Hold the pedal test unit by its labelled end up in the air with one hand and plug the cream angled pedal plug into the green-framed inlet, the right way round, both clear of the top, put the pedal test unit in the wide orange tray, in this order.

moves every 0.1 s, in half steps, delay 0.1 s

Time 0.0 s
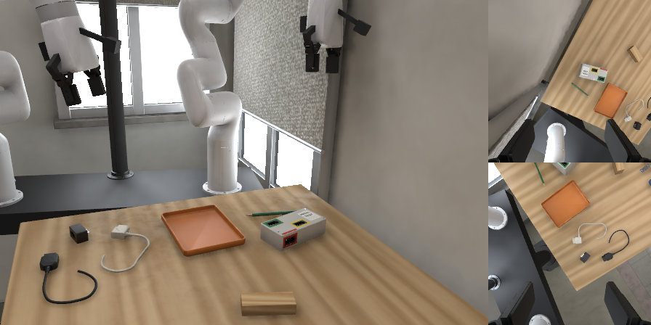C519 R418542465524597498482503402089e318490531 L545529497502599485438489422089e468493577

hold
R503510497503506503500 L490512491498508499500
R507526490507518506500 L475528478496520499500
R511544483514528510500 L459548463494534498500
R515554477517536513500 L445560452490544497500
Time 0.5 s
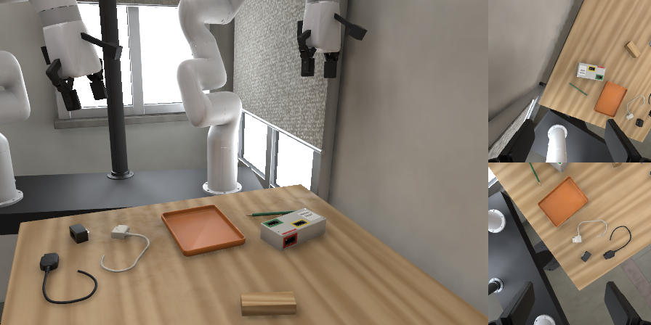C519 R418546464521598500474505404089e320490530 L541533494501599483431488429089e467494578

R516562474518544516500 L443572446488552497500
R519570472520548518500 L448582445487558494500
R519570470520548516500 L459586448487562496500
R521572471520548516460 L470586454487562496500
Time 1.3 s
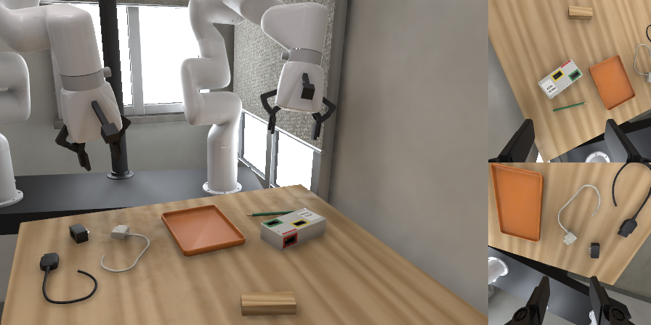C519 R426573453504598520419515444045e343495511 L527565475487595472401487504089e475493581

R519572477520548516500 L505586468487562496500
R519572477520548516500 L510588467487562496500
R516572480520548516500 L514586473487562496500
R515566484518544516500 L520580475487558496500
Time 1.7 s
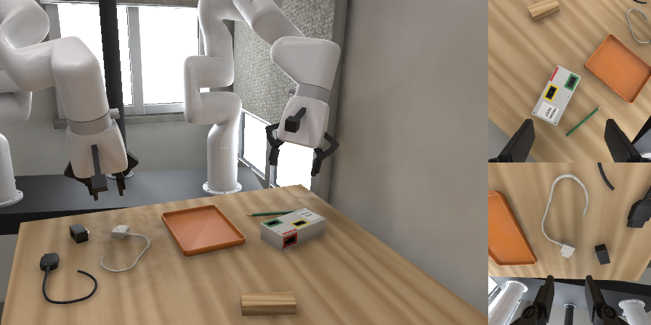C519 R430588448501594534403510477043e353503500 L528582468477593472412492547089e484490570

R512558493515536513500 L528572483488550497500
R508552502514530510500 L538558492490542497500
R500542506510522507500 L538542499492530498500
R500528506507516504500 L531528501494520498500
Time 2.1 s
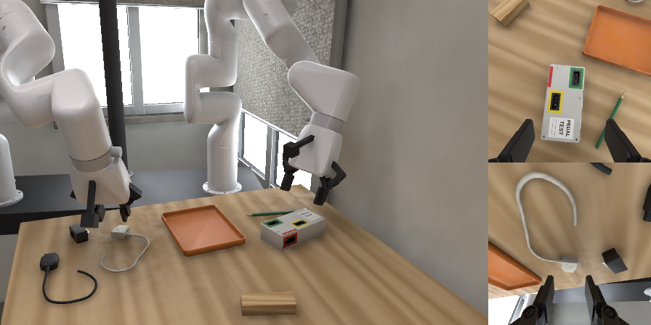C519 R432600447503590544400502502043e360511493 L534596465469592475434498575089e490490554

R501516504503508503500 L516516501496510499500
L510504501
hold
hold
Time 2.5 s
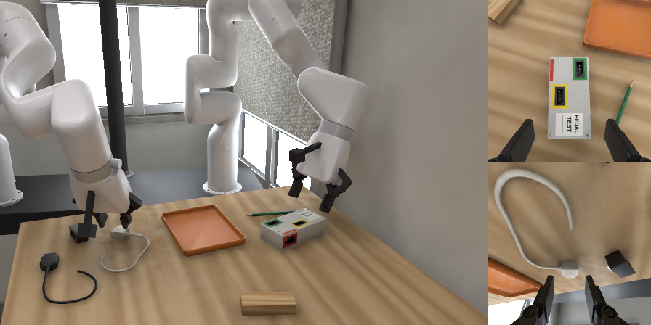C519 R432603448503589546400499507043e361512492 L537599465468591475439500579089e493491548

hold
L498500499
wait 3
R501508504 L502512501
R499516510 L502526501
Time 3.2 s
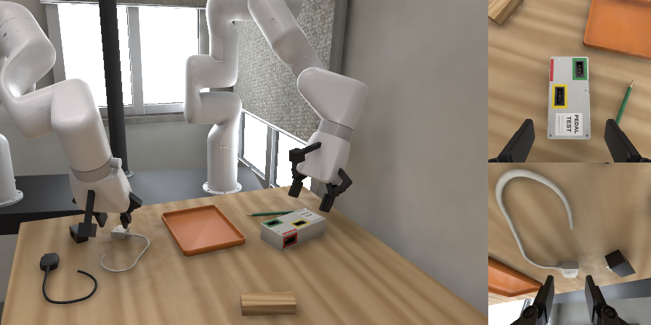C519 R432602448503589545400500507043e361512492 L537599465468591475439500579089e492491549

R500522515 L503542503502500501500
R500522515 L503544503
R503522511 L503542503
R500522513 L504534501
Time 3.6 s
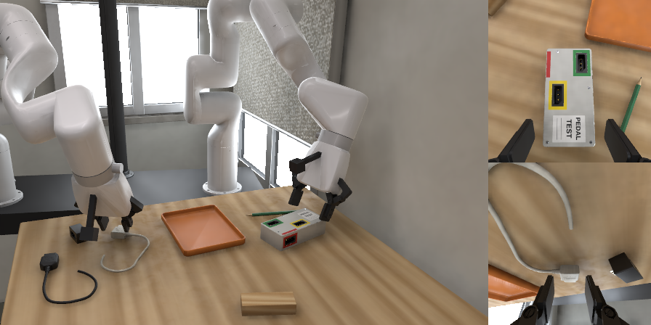C519 R432606450503589545400500507043e361512493 L537606466468591475439500579089e494492544

R500514506 L504524501
R501508504501500498460 L504518501500500500460
R499504502501500498460 L502510501500500500460
R500502500500500500460 L500506500500500500460
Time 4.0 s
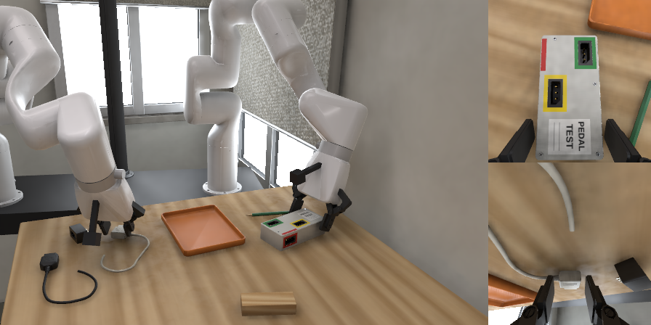C519 R432609452503589545400500507043e361512493 L538611466468591475439500579086e495493540

R500498500498500499465 L500500500498500499460
R500502500 L500500500500500500490
R500500500500500500500 L500500500500500500490
L500500500500500500490
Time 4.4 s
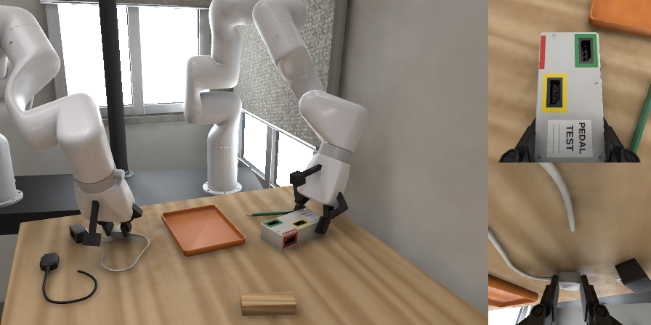C519 R432610452504589545400501507030e361512493 L538612466468591475439500579069e495494540

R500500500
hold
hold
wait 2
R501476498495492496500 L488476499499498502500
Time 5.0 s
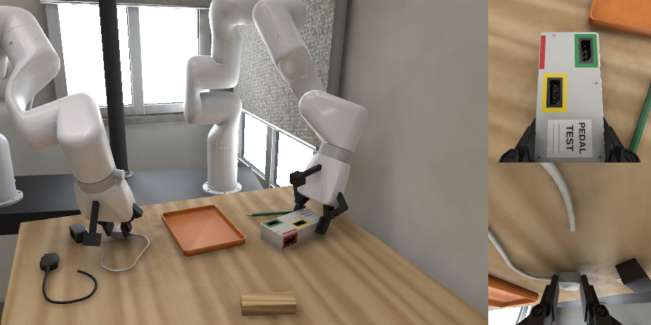C519 R432610452504589545400500507030e361512493 L538612466468591475439500579070e495494540

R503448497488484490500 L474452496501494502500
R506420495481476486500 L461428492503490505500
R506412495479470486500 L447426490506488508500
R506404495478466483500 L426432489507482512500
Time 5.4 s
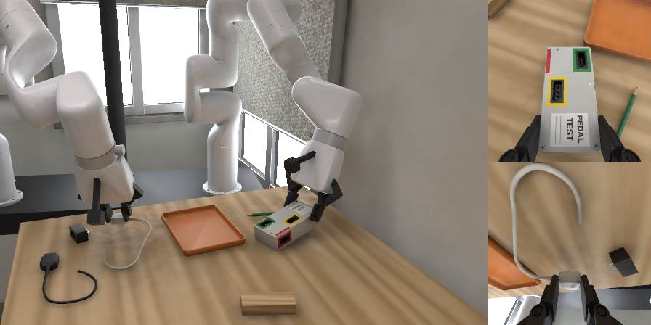C519 R433599451505593538400507495031e358507497 L532602465467591475434497575070e493491547

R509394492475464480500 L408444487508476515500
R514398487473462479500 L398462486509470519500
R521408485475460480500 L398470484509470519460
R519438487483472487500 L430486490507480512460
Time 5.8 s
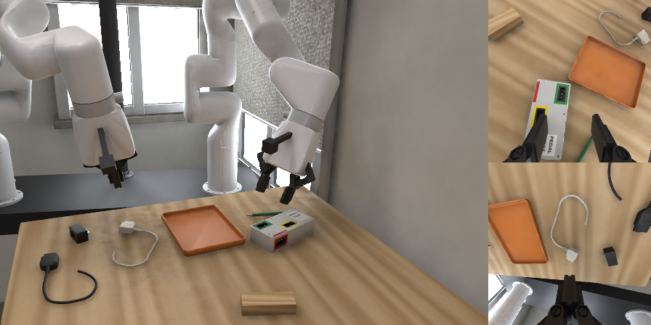C519 R435578449510597523407518467000e350500504 L514591462462589473423486562060e488490559

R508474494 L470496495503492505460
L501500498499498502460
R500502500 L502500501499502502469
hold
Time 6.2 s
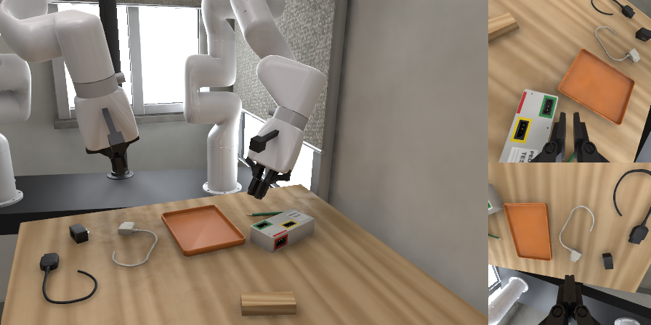C519 R437573448512597519411519458000e349499506 L507590461460588473420481557001e487490562

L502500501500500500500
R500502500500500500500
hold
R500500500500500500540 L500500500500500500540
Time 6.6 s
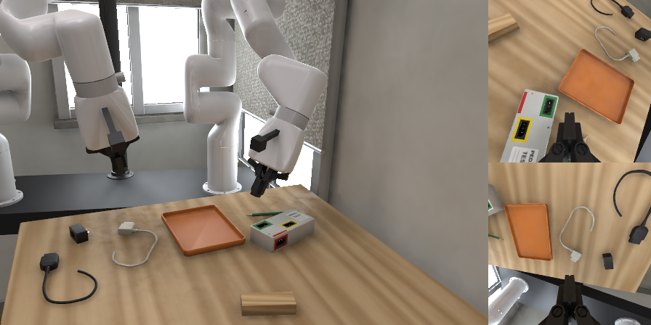C519 R437572448513597518411519458000e349499506 L508590462460588473420481557000e487490562

R499510502503504503540 L510504501498502499540
R499524504507510506540 L527510502492508498540
R496546505513516512529 L544516505489512495540
R496556507517520513500 L555520506487514494540
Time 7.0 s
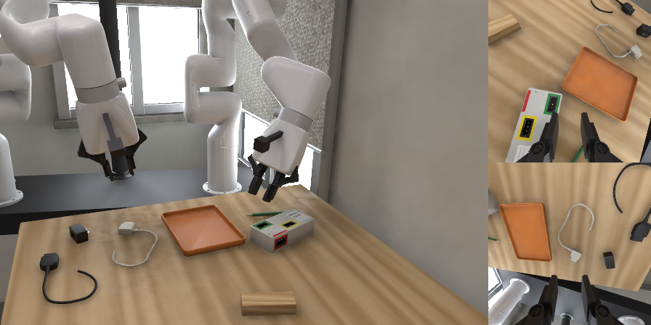C519 R437576448511597521409518463042e350500505 L511591462460587471422484560041e487490561

R496562507518524516500 L559522505485516494538
R496566507520526516500 L561524506485516494500
R495568509520526518500 L551518505485514494500
R496566507520526516500 L541516504489512495500
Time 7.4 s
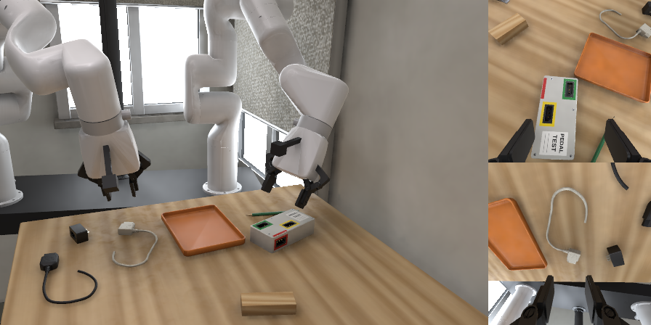C519 R436589450504594533402511481043e355504500 L523596463461586467429494570089e489490556

R496556507517522513500 L530512503493508496500
R496548505515518513500 L522508502495506496500
R496536505512514510500 L512506503
R499526504507510506500 L506502500498500499500
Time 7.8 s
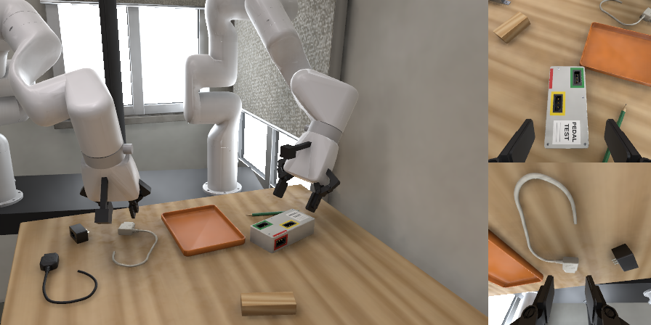C519 R435600451500590543400502496043e360511494 L528598464461585465433500574089e491491552

R500514500503506503500
hold
hold
hold
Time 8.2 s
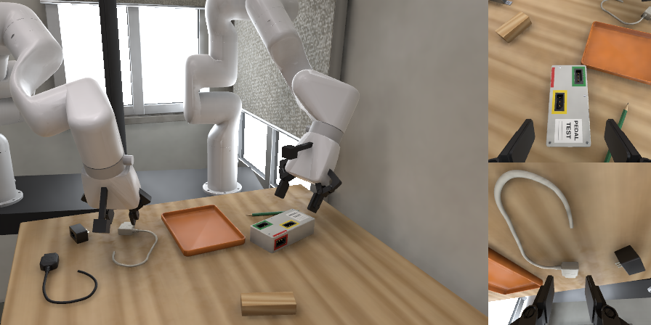C519 R435602451500589545400500500043e362513493 L529598463461585464432500574089e491491552

hold
R499500502 L500502500
R500506506 L502512501
R499514510500502500500 L503526503
R500522515 L505540504
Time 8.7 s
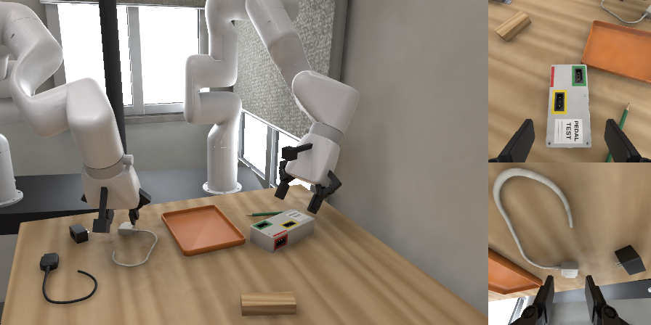C519 R435603452500589545400500500043e362513493 L529600464461585464433500574089e492491551

R500524513 L505544504
R500522513 L506542502
R499520510 L503536503
R500514506 L502526501
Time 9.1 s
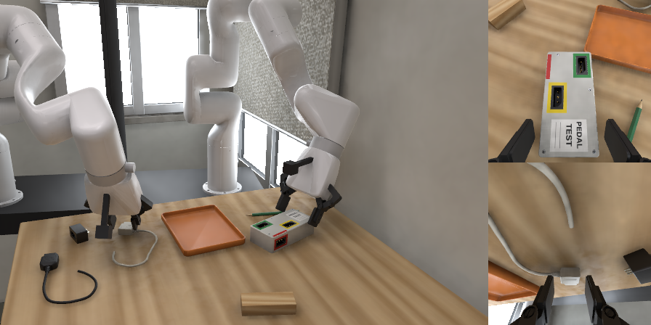C519 R435608455500589546400500501043e362512494 L530608464461585465433500574089e493492545

R501508502500500500460 L502518501500500500460
R501504502500500500460 L502508501498500499460
R499502502500500500461 L502506501500500500460
L500502500500500500460
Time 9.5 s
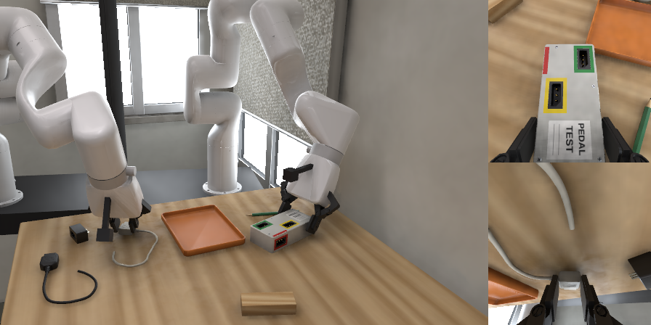C519 R435609455500589545400500501030e362513494 L530611464461585464433500574072e494493542

L500500500500500500490
L499500502500500500490
L500500500500500500490
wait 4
R501474498493492494500 L495478503502498501500
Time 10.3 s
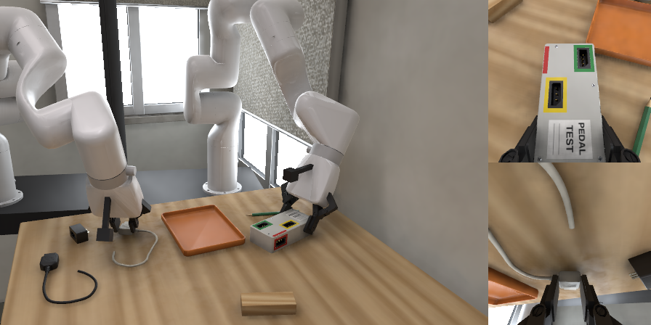C519 R435609456500589545400500501030e362512494 L530611464461585464433500574070e494493542

R503446497489482488500 L489452503503494503500
R507412496482474482500 L477426501503490505500
R508404494480470482500 L460420501505486510500
R508394494477466479500 L430426498509480513500
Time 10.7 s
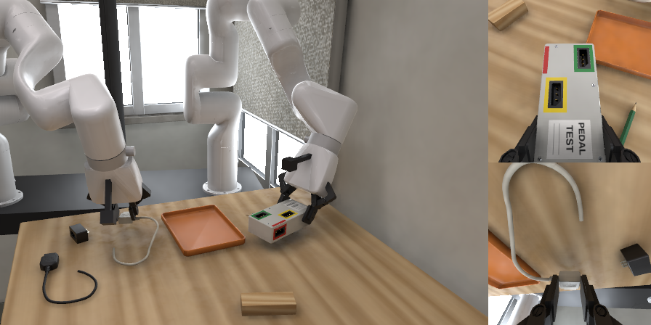C519 R436600455502592539401507490030e358508497 L528603465461585464430498571070e492491549

R513388491476464476500 L406438493510474515500
R522392488474460476500 L388454490513468520500
R533400481472458475500 L388464490512466522500
R548410472471456473500 L387476494514464523500
